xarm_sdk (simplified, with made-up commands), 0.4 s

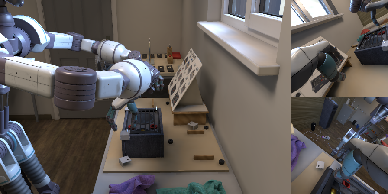R 533 -90 1026, 1 0 -100, -99 -15 -1, 58, tips 21 18 153, 33 97 154, 9 97 155. L 680 356 1034, 32 -35 -88, -58 67 -47, 58, tips 22 -18 153, 34 -97 155, 9 -97 155. Base. Camera 657 -1186 1588, -2 93 -37, 100 1 -3
right.set_servo_cartesian([533.1, -90.2, 1025.8, -179.6, 0.1, -81.6])
right.set_gripper_position(417)
right.move_thumb(21.4, 18.5, 153.5)
right.move_index(33.5, 97.3, 154.3)
right.move_middle(9.2, 97.3, 154.9)
left.set_servo_cartesian([680.3, 356.4, 1033.6, -151.9, 0.6, -138.7])
left.set_gripper_position(417)
left.move_thumb(21.6, -18.4, 153.4)
left.move_index(33.9, -97.2, 154.8)
left.move_middle(9.5, -97.3, 154.9)
base.move(0.0, 0.0, 0.0)

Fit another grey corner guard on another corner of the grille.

right.set_servo_cartesian([532.3, -148.7, 970.7, -180.1, -0.2, -61.0])
right.set_gripper_position(420)
right.move_thumb(21.3, 17.7, 153.1)
right.move_index(33.5, 97.1, 154.3)
right.move_middle(9.2, 97.2, 154.9)
left.set_servo_cartesian([680.3, 355.8, 1033.4, -151.9, 0.6, -138.7])
left.set_gripper_position(416)
left.move_thumb(21.3, -18.0, 153.4)
left.move_index(34.0, -97.3, 154.8)
base.move(-0.1, -0.1, 0.0)
